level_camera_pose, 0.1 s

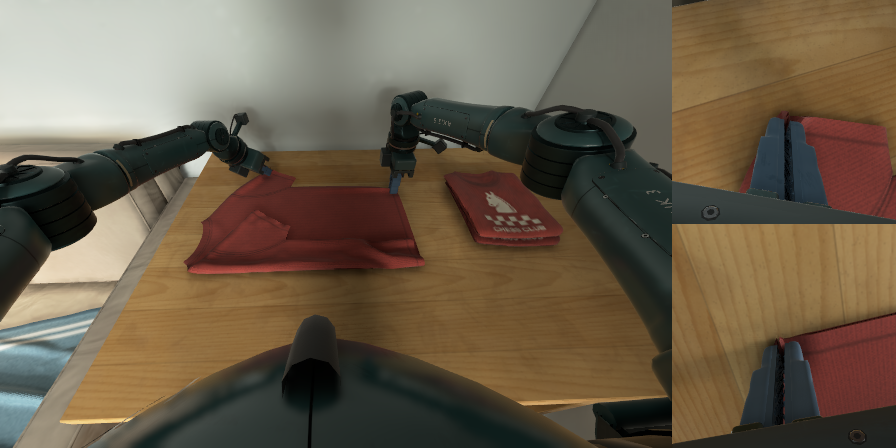R 154 424 532, 1 100 1, 4 1 -100, 4. L -202 421 605, 30 79 54, 87 0 -49, 3. Base. Head -4 47. Camera 439, 0 73 68, 100 0 0
R539606383501600501504501400004 L449605401530579554587500451003 B500500500 E500500

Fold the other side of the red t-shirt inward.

R539607383501600500504500400000 L450606401530579553587500451000
